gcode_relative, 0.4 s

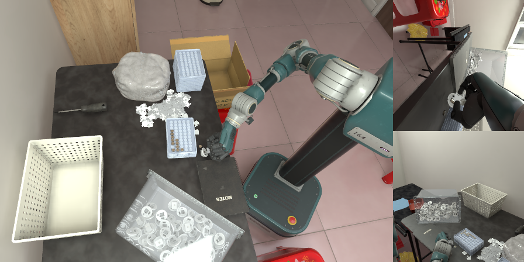R 297 -396 27, 56 -55 -62, 69 72 -1, 8, tips 17 30 107, 18 62 109, 6 45 65, -10 42 58, -22 41 53. Camera 731 -259 949, -45 -21 -87, -56 82 10

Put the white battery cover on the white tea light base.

G91 G1 X1.5 Y-2.2 Z-5.8 A0.0 B0.0 C0.0 S0.0
